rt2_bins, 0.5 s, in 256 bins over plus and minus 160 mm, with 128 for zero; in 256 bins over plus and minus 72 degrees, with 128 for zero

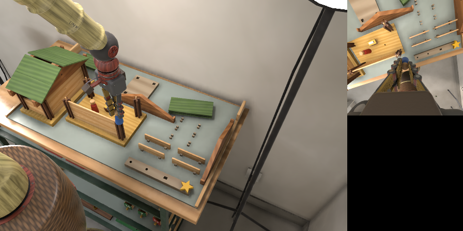R 454 23 234, -1 0 -100, -3 -100 0, 19. Base. Camera 95 -572 1025, 47 43 -77, 68 -73 0

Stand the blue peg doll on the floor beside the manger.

0 142 157 127 128 128 186 255 128 128 128
